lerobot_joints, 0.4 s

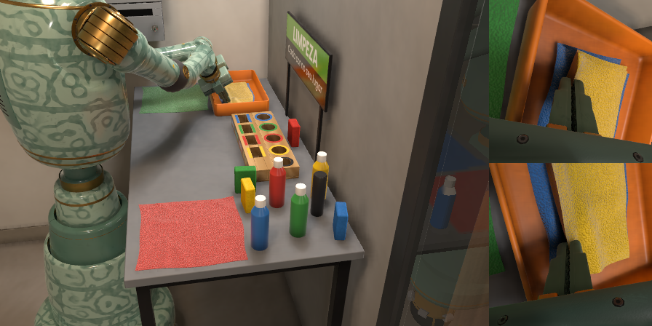R joints 51 -23 -44 39 157 72 141, 587 111 37, 50 8 -86, 82 -38 44, 2. L joints 43 7 -19 60 17 -77 -70, 660 261 32, 53 22 -82, 82 -38 43, 2. Torso joints 348. Base. Camera -296 -1268 763, 49 70 -52, 82 -57 0
{"right_j1.pos": 51.5, "right_j2.pos": -22.9, "right_j3.pos": -43.9, "right_j4.pos": 38.5, "right_j5.pos": 157.3, "right_j6.pos": 72.3, "right_j7.pos": 141.2, "right_grip.pos": 2, "left_j1.pos": 42.7, "left_j2.pos": 7.1, "left_j3.pos": -19.1, "left_j4.pos": 60.4, "left_j5.pos": 17.3, "left_j6.pos": -77.3, "left_j7.pos": -70.4, "left_grip.pos": 2, "t1.pos": 347.8, "forward.pos": 0.0, "left.pos": 0.0, "turn_left.pos": 0.0}

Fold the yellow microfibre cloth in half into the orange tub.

{"right_j1.pos": 52.2, "right_j2.pos": -22.3, "right_j3.pos": -47.0, "right_j4.pos": 38.1, "right_j5.pos": 160.5, "right_j6.pos": 72.3, "right_j7.pos": 142.6, "right_grip.pos": 1, "left_j1.pos": 42.7, "left_j2.pos": 7.2, "left_j3.pos": -19.3, "left_j4.pos": 59.9, "left_j5.pos": 17.2, "left_j6.pos": -76.7, "left_j7.pos": -70.5, "left_grip.pos": 1, "t1.pos": 347.8, "forward.pos": 0.1, "left.pos": 0.2, "turn_left.pos": 0.0}
